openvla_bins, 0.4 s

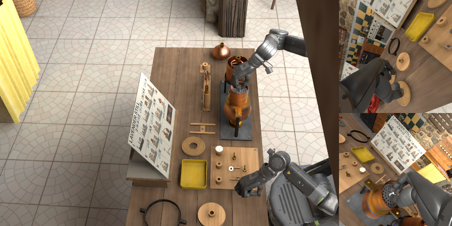R 331 -121 1900, 2 67 75, -98 14 -10, 3, tips 15 36 124, 24 52 125, 5 55 125, -10 43 56, -22 42 51. L 324 344 1660, 2 88 48, 99 3 -10, 14, tips 17 -27 106, 18 -68 108, 6 -44 74, -10 -40 66, -22 -39 60. Base. Camera 1636, -5 -66 -75

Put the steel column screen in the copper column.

128 133 132 128 128 128 0 128 128 128 128 128 128 128 128 128 128 128 128 128 128 128 128 128 128 128 128 128 37 128 128 128 128 128 128 128 128 128 128 128 128 128 128 128 128 128 128
